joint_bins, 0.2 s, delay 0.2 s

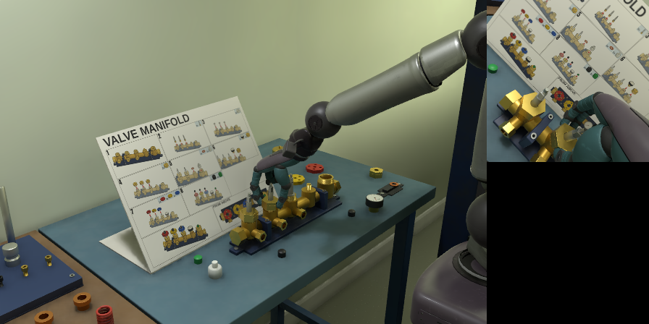R joints -52 12 -37 113 14 21 -7, 502 159 86, -1 1 -100, 97 24 0, 28, tips 16 24 124, 24 67 125, 6 68 126, -10 42 56, -22 42 51. Torso joints 603. Base. Camera -217 966 632, 65 -65 -38, -71 -70 -1

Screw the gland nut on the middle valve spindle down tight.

93 166 88 114 133 164 198 36 128 128 128 128 128 128 128 128 128 128 128 128 128 128 128 128 128 128 128
